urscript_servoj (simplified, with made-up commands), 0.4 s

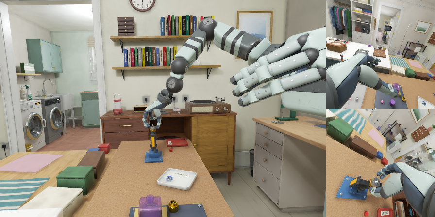R joints 138 40 11 113 39 19 1, 499 -383 142, 0 1 -100, 83 -56 0, 36, tips 13 15 104, 20 64 105, 5 64 105, -8 34 55. L joints 130 103 68 143 40 6 -8, 419 220 331, 29 -83 -48, -95 -30 -4, 81, tips 13 10 103, 18 -89 104, 3 -89 105, -11 -90 102. Torso joints 780. Base. Camera 593 450 338, -17 -98 -14, -99 17 -2
right: servoj([2.4009, 0.6922, 0.1976, 1.9664, 0.6732, 0.3382, 0.0115])
right: rq_move(142)
right: set_thumb([0.013, 0.015, 0.104])
right: set_index([0.020, 0.064, 0.105])
right: set_middle([0.005, 0.064, 0.105])
right: set_ring([-0.008, 0.034, 0.055])
left: servoj([2.2742, 1.7950, 1.1869, 2.5006, 0.6919, 0.1053, -0.1469])
left: rq_move(0)
left: set_thumb([0.013, 0.010, 0.103])
left: set_index([0.018, -0.089, 0.104])
left: set_middle([0.003, -0.089, 0.105])
left: set_ring([-0.011, -0.090, 0.102])
set_torso([0.780])
set_base([0.000, 0.000, 0.0000])

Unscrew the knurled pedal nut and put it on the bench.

right: servoj([2.1694, 0.4139, 0.3842, 1.6835, 1.1522, -0.0617, 0.8864])
right: rq_move(143)
right: set_thumb([0.013, 0.016, 0.104])
right: set_index([0.019, 0.064, 0.105])
right: set_ring([-0.008, 0.033, 0.056])
left: servoj([2.2751, 1.7967, 1.1885, 2.5031, 0.6935, 0.1050, -0.1455])
set_base([0.000, 0.000, -0.0001])
